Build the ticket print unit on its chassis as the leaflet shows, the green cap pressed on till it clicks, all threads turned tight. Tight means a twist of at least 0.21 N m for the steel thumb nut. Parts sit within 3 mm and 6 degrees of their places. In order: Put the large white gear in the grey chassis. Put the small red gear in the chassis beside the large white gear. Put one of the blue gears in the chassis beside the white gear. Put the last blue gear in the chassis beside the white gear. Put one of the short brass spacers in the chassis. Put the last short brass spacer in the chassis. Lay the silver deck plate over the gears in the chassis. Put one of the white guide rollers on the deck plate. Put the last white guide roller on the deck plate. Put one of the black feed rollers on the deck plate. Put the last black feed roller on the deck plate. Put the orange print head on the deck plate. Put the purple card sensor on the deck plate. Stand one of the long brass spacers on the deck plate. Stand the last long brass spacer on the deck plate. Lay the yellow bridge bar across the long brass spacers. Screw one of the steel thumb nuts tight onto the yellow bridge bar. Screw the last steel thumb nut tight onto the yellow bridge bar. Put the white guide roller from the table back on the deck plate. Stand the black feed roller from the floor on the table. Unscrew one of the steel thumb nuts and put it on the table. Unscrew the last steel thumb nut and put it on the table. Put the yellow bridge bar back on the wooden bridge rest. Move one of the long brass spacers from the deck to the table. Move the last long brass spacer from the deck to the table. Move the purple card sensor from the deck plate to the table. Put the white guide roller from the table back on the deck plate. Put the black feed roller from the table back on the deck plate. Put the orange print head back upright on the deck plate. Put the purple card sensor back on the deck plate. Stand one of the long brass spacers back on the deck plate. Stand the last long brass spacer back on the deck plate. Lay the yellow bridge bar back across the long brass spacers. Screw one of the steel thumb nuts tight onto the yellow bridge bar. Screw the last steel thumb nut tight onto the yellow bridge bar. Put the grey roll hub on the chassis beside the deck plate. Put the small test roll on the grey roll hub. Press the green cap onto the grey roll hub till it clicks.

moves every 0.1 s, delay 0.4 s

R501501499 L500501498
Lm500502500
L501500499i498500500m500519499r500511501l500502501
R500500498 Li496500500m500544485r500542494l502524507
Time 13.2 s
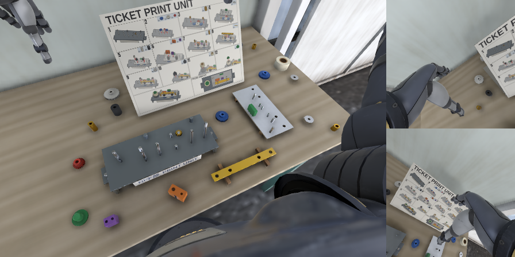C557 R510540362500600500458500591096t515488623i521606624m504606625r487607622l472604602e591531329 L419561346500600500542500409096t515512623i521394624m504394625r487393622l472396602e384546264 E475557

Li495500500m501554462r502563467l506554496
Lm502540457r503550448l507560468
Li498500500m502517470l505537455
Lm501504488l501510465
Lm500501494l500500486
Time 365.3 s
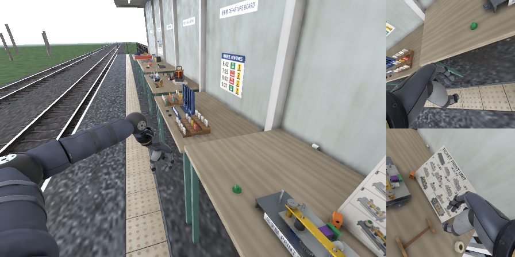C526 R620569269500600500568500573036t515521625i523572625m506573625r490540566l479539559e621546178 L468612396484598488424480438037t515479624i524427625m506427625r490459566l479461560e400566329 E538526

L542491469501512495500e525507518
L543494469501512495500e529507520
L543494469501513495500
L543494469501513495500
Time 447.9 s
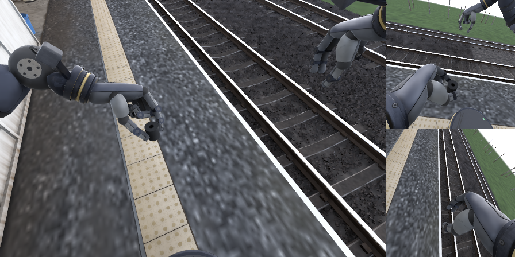C550 R569560339500600500508500600036t515521625i523572625m506573625r490540566l479539559e628536268 L477576314549571449429499430012t515472624i515436625m507455562r490457556l478458551e371565280 E500550

B469499521
B479499515
R514510510 L514503510 B489500508
B497500502
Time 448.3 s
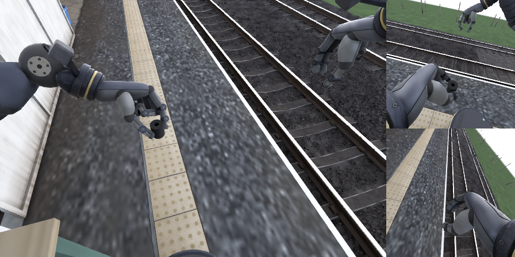C549 R574558342501600501508499600036t515521625i523572625m506573625r490540566l479539559e636538273 L482576317550570450429501430012t515472624i515436625m507455562r490457556l478458551e381566288 E500550

B500500504
B500500510
B500500517
B500500522
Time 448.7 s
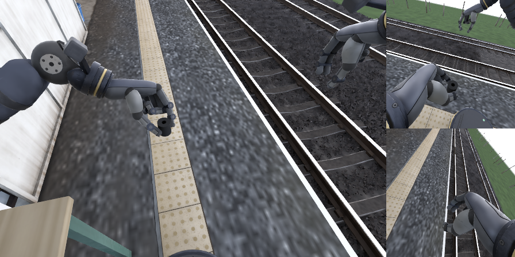C549 R577561343499600500508500600036t515521625i523572625m506573625r490540566l479539559e634539269 L484577319549571449429499430012t515472624i515436625m507455562r490457556l478458551e380566286 E500550

R501501501 L500501501 B500500527
B500500531
L504502503 B500500536
B500500540
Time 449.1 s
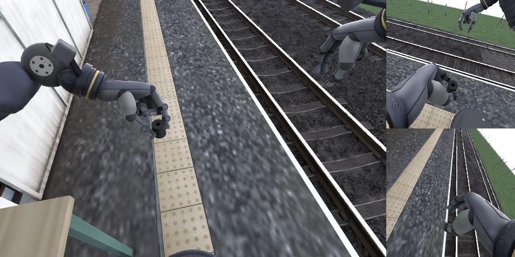C550 R573559341500600500508500600036t515521625i523572625m506573625r490540566l479539559e633538268 L481576317549571449429500430012t515472624i515436625m507455562r490457556l478458551e377566283 E500550

B500500545
R496500499 B500500550
B500500554
R502502501 B500500558
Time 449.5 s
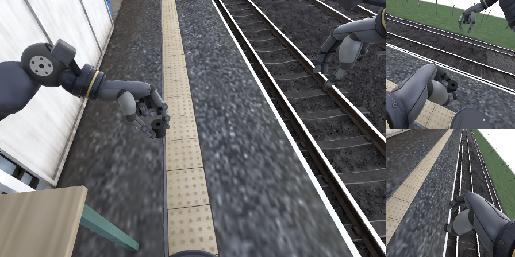C550 R573560341499600500508500600036t515521625i523572625m506573625r490540566l479539559e631538266 L481577316549571449429499430012t515472624i515436625m507455562r490457556l478458551e376566283 E500550

B500500562
L500500498 B500500566
R502500496 B500500569
B500500572
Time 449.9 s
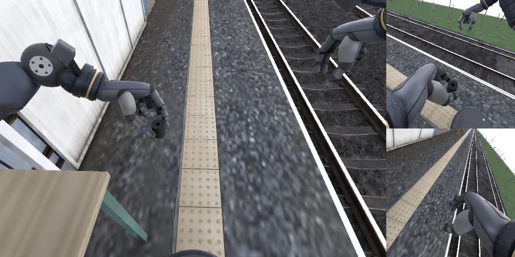C550 R573560341500600500508500600036t515521625i523572625m506573625r490540566l479539559e632538269 L481577317549571449429499430012t515472624i515436625m507455562r490457556l478458551e376566281 E500550

B500500575
B500500577
B500500579
R498501501 L499502501 B500500582
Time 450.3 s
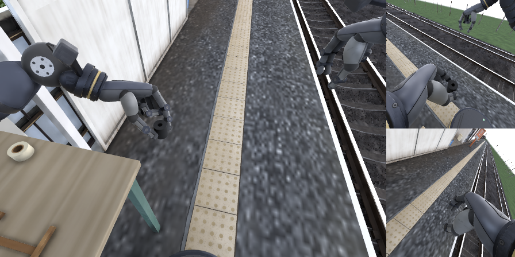C550 R576559339501600499508501600036t515521625i523572625m506573625r490540566l479539559e640538259 L484577315550570449429500430012t515472624i515436625m507455562r490457556l478458551e384565282 E500550

B500500585
B500500587
B500501587
B500501588
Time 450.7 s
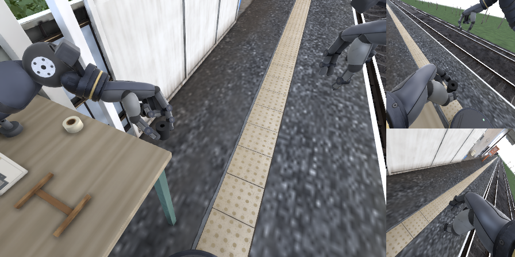C550 R576560339499600500508500600036t515521625i523572625m506573625r490540566l479539559e637539259 L484576314549571449429499430012t515472624i515436625m507455562r490457556l478458551e381565285 E500550

B500501588
B500501588
B500501587
B500501588
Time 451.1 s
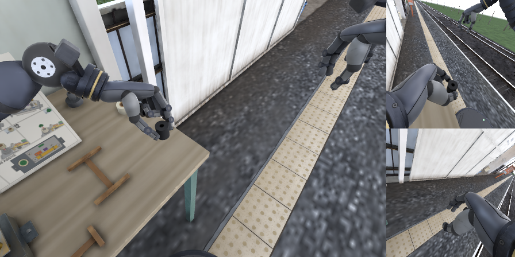C550 R577560339500600499508501600036t515521625i523572625m506573625r490540566l479539559e640539258 L485577314550570449429500430012t515472624i515436625m507455562r490457556l478458551e384565283 E500550

B499501589
B499500588
B499501585
B500501583
